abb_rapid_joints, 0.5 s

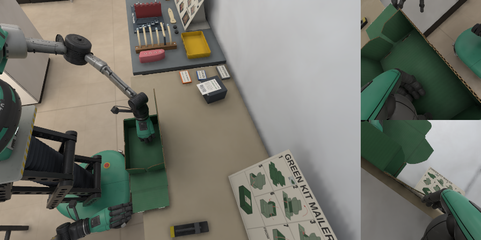R joints -16 51 -52 88 -108 -57 152, 310 -255 763, 73 12 -67, 67 9 74, 96, tips 15 -12 123, 21 105 124, 4 105 125, -13 107 122, -28 104 102. L joints 55 28 -80 80 70 -64 -43, 437 66 825, 4 35 -93, 4 93 36, 34, tips 15 -22 124, 21 -70 125, 4 -72 126, -13 -72 121, -28 -74 109. Torso joints 364. Base. Camera 515 -366 1645, 12 49 -86, 98 -20 2
T_ROB_R: MoveAbsJ [-15.6,51.2,-51.9,88.4,-108.0,-57.3,152.2], vmax, fine, tool0;
T_ROB_R: g_MoveTo 96.0;
T_ROB_R: Set_thumb [15.4,-11.9,123.1];
T_ROB_R: Set_index [20.6,105.4,124.3];
T_ROB_R: Set_middle [3.9,105.1,125.4];
T_ROB_R: Set_ring [-12.8,107.1,121.8];
T_ROB_R: Set_little [-28.2,104.3,102.3];
T_ROB_L: MoveAbsJ [55.4,27.7,-80.4,80.0,70.3,-64.3,-43.4], vmax, fine, tool0;
T_ROB_L: g_MoveTo 33.6;
T_ROB_L: Set_thumb [15.2,-22.3,124.4];
T_ROB_L: Set_index [20.7,-70.0,125.3];
T_ROB_L: Set_middle [3.8,-71.8,125.9];
T_ROB_L: Set_ring [-12.7,-71.9,121.2];
T_ROB_L: Set_little [-27.7,-74.3,109.2];
Set_torso [364.1];
Set_base [0.0,0.0,0.0];

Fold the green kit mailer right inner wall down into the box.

T_ROB_R: MoveAbsJ [-21.3,71.3,-44.9,117.7,-86.4,-46.3,142.0], vmax, fine, tool0;
T_ROB_R: Set_thumb [15.6,-11.4,123.4];
T_ROB_R: Set_index [21.5,106.3,124.0];
T_ROB_R: Set_middle [3.4,106.9,125.2];
T_ROB_R: Set_ring [-12.8,106.7,121.1];
T_ROB_R: Set_little [-28.0,104.0,102.1];
T_ROB_L: MoveAbsJ [55.0,27.1,-81.1,78.5,69.7,-64.0,-43.5], vmax, fine, tool0;
T_ROB_L: g_MoveTo 47.2;
T_ROB_L: Set_thumb [15.0,-21.7,124.2];
T_ROB_L: Set_index [20.9,-94.1,126.1];
T_ROB_L: Set_middle [3.9,-74.6,126.3];
T_ROB_L: Set_ring [-12.8,-72.2,121.3];
T_ROB_L: Set_little [-27.6,-74.2,109.2];
Set_base [0.0,-0.1,0.0];
